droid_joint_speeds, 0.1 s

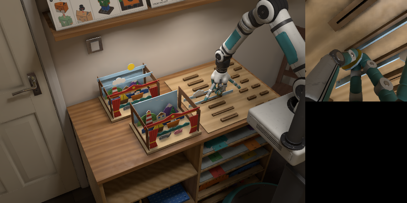R joints -7 43 108 0 28 7, 558 61 51, 0 0 -100, 100 0 0, 3, tips 0 -9 148, 112 -37 129, 7 8 151, -6 7 151, -113 -37 129. Torso joints 743. Base. Camera -557 977 1213, 69 -31 -66, -44 -90 -3

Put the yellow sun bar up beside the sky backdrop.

[0.00, -0.04, 0.01, 0.00, 0.03, 0.00, 1.00, 0.000, 0.031, -0.021, -0.025, 0.010, 0.020, -0.017, -0.027, -0.020, 0.016, -0.020, -0.017, 0.025, 0.010, 0.020, 0.000, 0.000, 0.000, 0.00]
